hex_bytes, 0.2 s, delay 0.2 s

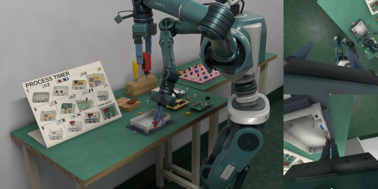R 37 766 1539, -35 87 -36, 71 -1 -70, 6. L -7 379 1267, 0 100 0, 26 0 97, 110. Base. Camera 818, -2 38 92, 100 4 0

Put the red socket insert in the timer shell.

81F80A82F800800800FF3800800800800800800000800800800
